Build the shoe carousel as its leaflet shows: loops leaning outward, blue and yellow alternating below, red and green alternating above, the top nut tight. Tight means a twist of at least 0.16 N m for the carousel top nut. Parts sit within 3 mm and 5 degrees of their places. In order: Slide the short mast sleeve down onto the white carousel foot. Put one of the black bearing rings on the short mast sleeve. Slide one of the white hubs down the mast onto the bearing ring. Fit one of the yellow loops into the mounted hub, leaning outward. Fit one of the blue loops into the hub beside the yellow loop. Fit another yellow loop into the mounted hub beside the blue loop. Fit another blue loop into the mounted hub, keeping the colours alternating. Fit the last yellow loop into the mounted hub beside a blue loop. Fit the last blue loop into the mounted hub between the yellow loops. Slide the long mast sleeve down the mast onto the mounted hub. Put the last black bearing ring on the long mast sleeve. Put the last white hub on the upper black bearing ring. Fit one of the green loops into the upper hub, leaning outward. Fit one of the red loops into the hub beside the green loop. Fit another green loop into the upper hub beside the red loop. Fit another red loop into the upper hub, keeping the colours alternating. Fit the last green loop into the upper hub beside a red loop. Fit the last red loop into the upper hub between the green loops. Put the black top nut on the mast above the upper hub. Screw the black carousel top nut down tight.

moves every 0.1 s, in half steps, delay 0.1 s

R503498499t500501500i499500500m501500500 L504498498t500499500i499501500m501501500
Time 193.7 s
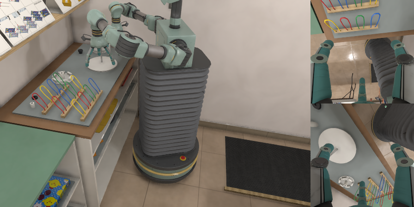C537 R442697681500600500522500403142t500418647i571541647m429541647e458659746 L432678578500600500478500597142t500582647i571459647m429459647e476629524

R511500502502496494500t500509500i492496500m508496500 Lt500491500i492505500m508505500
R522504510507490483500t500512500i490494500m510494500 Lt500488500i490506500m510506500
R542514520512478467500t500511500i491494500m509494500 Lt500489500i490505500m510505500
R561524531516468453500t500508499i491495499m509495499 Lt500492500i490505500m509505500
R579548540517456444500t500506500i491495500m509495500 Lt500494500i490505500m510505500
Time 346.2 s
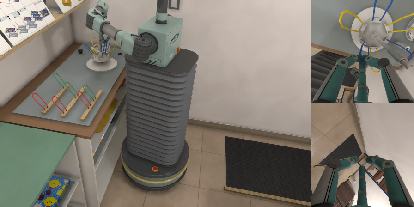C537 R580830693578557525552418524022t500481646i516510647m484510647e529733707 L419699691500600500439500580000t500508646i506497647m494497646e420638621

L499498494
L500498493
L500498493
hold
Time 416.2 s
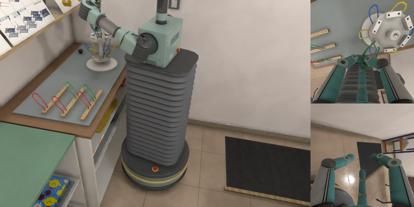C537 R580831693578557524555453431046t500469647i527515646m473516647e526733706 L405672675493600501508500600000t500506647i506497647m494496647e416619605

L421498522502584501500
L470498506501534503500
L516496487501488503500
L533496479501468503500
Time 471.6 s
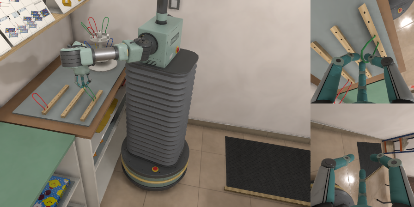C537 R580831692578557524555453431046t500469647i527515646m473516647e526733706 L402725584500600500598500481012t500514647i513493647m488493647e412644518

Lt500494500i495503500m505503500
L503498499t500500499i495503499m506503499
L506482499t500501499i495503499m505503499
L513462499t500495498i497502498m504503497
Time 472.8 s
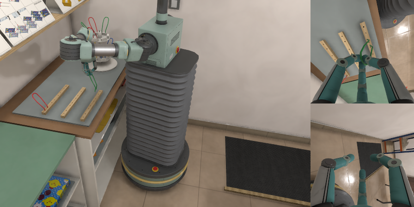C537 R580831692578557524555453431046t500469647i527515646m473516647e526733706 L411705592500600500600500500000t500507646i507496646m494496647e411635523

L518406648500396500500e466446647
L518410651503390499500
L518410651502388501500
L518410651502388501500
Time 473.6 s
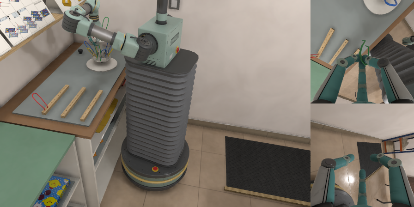C537 R580831693578557524555453431046t500469647i527515646m473516647e526734706 L416677637500600499544501590000t500507646i507496646m494496647e406619568

L523408647500392500500
L521412650500394500500
L517422652502400501500
L513432652502408501500
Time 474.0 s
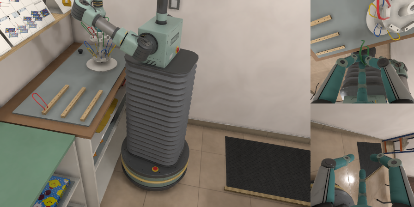C537 R580831693578557524555453431046t500469647i527515646m473516647e526734706 L419663660500600499487501599000t500507646i507496646m494496647e413611591

L510446638502422501500
L504460618502436501500
L496488586502456501500
L489512560503474502500
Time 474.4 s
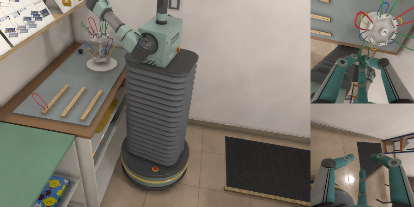C537 R580831693578557524555453431046t500469647i527515646m473516647e526734706 L421654685501600499443501582000t500507646i507496646m494496647e431608618

L488530533
L490536515
L495528504
hold
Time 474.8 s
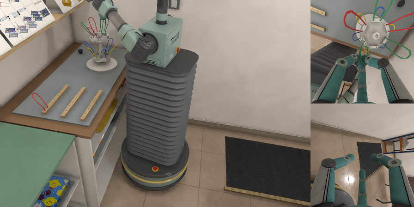C537 R580831693578557524555453431046t500469647i527515646m473516647e526734706 L419658691500600500436500577000t500507646i507496646m494496647e432613623

hold
hold
hold
hold
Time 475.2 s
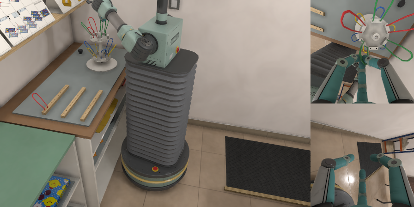C537 R580831693578557524555453431046t500469647i527515646m473516647e526734706 L419660691500600500436500577000t500507646i507496646m494496647e432613622

hold
hold
L502498494
L501498491
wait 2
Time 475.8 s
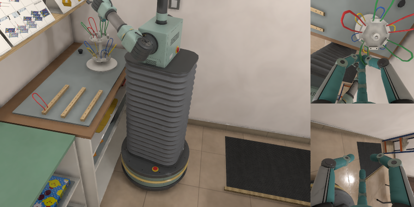C537 R580831693578557524555453431046t500469647i527515646m473516647e526734706 L419660691500600500436500577000t500507646i507496646m494496647e431613622

hold
hold
hold
hold
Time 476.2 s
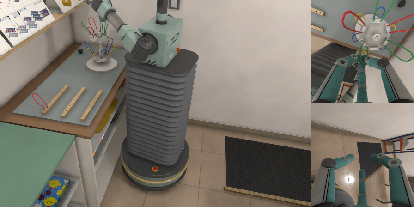C537 R580831693578557524555453431046t500469647i527515646m473516647e526734706 L419660691500600500436500577000t500507646i507496646m494496647e431613622

hold
hold
hold
L502500497
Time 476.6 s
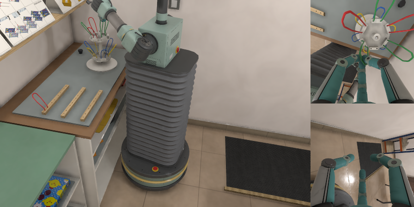C537 R580831693578557524555453431046t500469647i527515646m473516647e526734706 L419660691500600500436500577000t500507646i507496646m494496647e431613622

L503504499
L503506499
L502508501500498500500
L502508501
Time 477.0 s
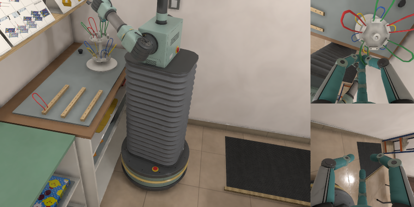C537 R580831693578557524555453431046t500469647i527515646m473516647e526734706 L419661691500600500436500577000t500507646i507496646m494496647e431613622

L503510499
L503510499
L502510497
L502508497
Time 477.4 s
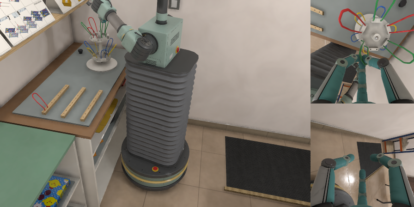C537 R580831693578557524555453431046t500469647i527515646m473516647e526734706 L419662692500600500436500577000t500507646i507496646m494496647e431614622

hold
hold
hold
hold
L508500488
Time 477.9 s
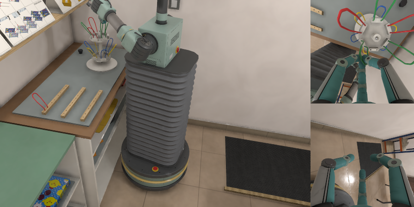C537 R580831693578557524555453431046t500469647i527515646m473516647e526734706 L419664692500600500436500577000t500507646i507496646m494496647e430615622

L513504480500502500500
L524508468
L530510458
L536514452
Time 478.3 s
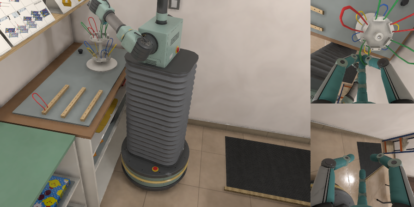C537 R580831693578557524555453431046t500469647i527515646m473516647e526734706 L421665689500600500436500577000t500507646i507496646m494496647e428615620

L536518452t500494497
L531524460
L524526470e473522480
L516528479
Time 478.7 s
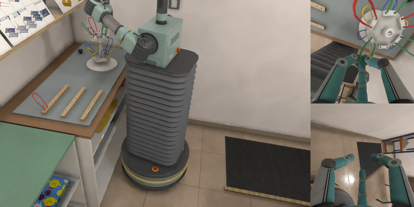C537 R580831693578557524555453431046t500469647i527515646m473516647e526734706 L426668682500600500436500577000t500507646i507496646m494496647e421616612

L507524486500502500500
L489518481500518500500
L468508472500540500500
L440502463500568500500
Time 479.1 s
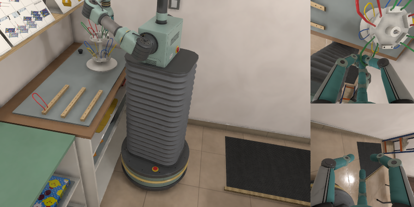C537 R580831693578557524555453431046t500469647i527515646m473516647e526733706 L426672680500600500440500580000t500507646i507496646m494496647e419618611

L418500458500590500500
L399498465500604500500
L391496477500612500500
L387496493500614500500
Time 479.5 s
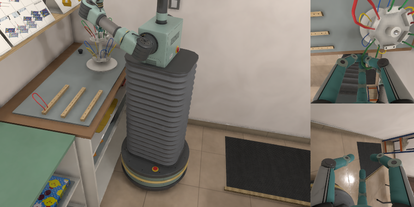C537 R580831693578557524555453431046t500469647i527515646m473516647e526733706 L412672675500600500488500599000t500507646i507497646m494496647e416617605

L392496508500612500500
L401496519500604500500
L418496523501590503500
L463496509501542503500
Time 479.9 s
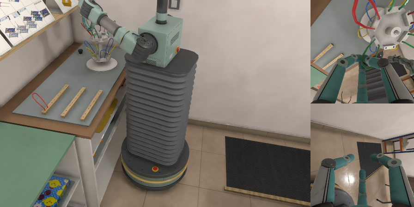C537 R580831693578557524555453431046t500469647i527515646m473516647e526733706 L396672677501600499542500591000t500507646i507497646m494496647e419619611

L512496489501492503500
L533496479502468501500t500495498i495502497
hold
Li494503496
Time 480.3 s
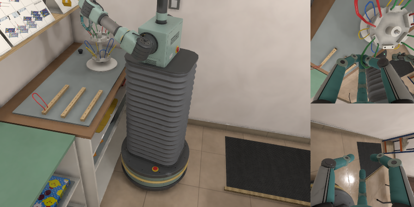C537 R580831693578557524555453431046t500469647i527515646m473516647e526733706 L397672676500600500539500592000t500507647i507496646m494496647e419618610

L508498495500494500500t500494497i493504496
hold
hold
Lm507505496
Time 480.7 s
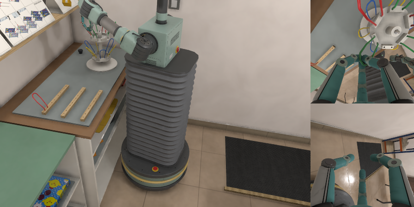C537 R580831693578557524555453431046t500469647i527515646m473516647e526733706 L398672676500600500536500593000t500507647i507496646m494496647e418618608

hold
Lt500497498i496502498m504503497
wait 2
Lt500500499i499500498m501501498
Lt500507500i505497500m495497500
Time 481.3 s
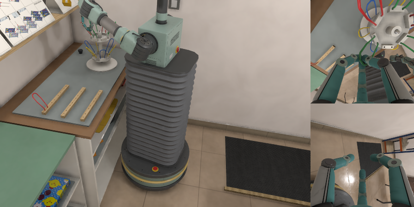C537 R580831693578557524555453431046t500469647i527515646m473516647e526733706 L398672676500600500536500593000t500507646i507496646m494496646e418618608

Lt500511500i509494500m490495500
Lt500511501i509495501m490495501
hold
hold
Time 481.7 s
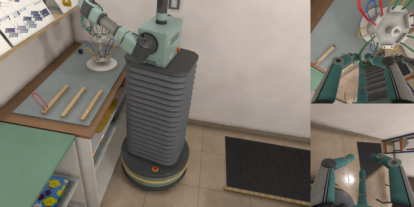C537 R580831693578557524555453431046t500469647i527515646m473516647e526733706 L398672676500600500536500593020t500519647i515491646m485492646e418618608

hold
L501496496
L501478496
L498456492500502500500
L489440473501506503500
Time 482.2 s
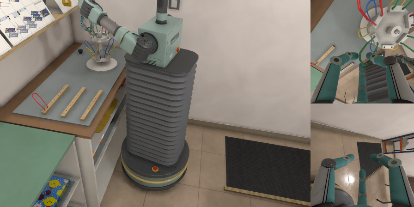C537 R580831693578557524555453431046t500469647i527515646m473516647e526733706 L398671676500600500536500593023t500520647i517490647m483490647e418617608

L478436450501512506500
L464458419502522508500
L455486394502530511500
L446518374500540514500
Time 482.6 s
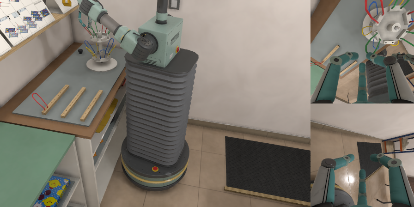C537 R580831693578557524555453431046t500469647i527515646m473516647e526733706 L395663671498600500540501591023t500520647i517490647m483490647e418612603

L443538360499546516500e446516357
L442550355497550515500
L442556352497552515500
L442558352496552517500
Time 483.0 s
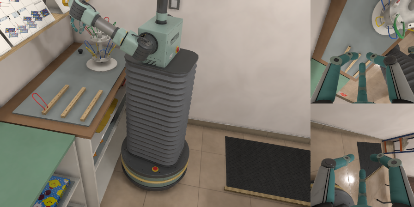C537 R580831693578557524555453431046t500469647i527515646m473516647e526733706 L385668648489599502562505578023t500520647i517490647m483490647e408614576

L441558349495552516500
L441558349493550517500
L440558351492550516500
L442558352492548516500
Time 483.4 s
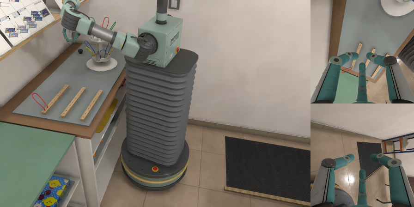C537 R580831693578557524555453431046t500469647i527515646m473516647e526733706 L376676629482598504578512561023t500520647i517490647m483490647e406617559

L442558352490548515500
L442558352490548515500
L440558351489548517500
L439558352489546517500
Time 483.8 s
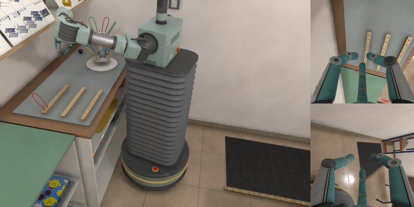C537 R580831692578557524555453431046t500469647i527515646m473516647e526733706 L366686606475597505590521538023t500520647i517490647m483490647e408623538

L439560352487546516500
L441564354487544516500
L441566356486542517500
L442568359486540517500
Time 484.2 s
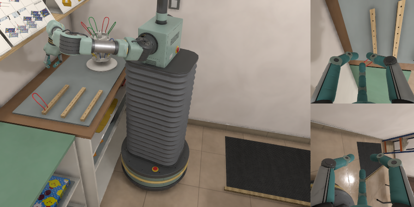C537 R580831692578557524555453431046t500469647i527515646m473516647e526733706 L356695584468595506594530514023t500520647i517490647m483490647e413631521

L441572363486538517500
L446570378487534516500
L451566399488528514500
L460560433
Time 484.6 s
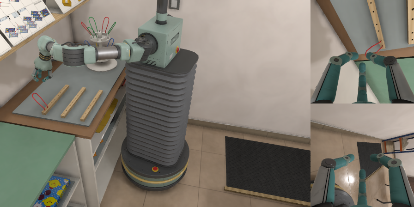C537 R580831692578557524555453431046t500469647i527515646m473516647e526733706 L346706563462592508592539492023t500520647i517490647m483490647e418639510

L468554465496510507500
L480538487
L491522499
hold
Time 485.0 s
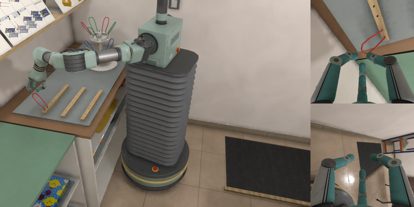C537 R580831692578557524555453431046t500469647i527515646m473516647e526733706 L340715555459591508589542483023t500520647i517490647m483490647e419644509

hold
hold
hold
L502496501
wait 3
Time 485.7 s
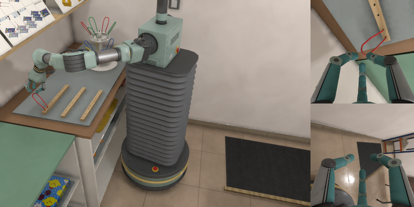C537 R580831692578557524555453431046t500469647i527515646m473516647e526733706 L339717555458591508589542483023t500520647i517490647m483490647e418645509

hold
hold
L504494505
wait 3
L503496502
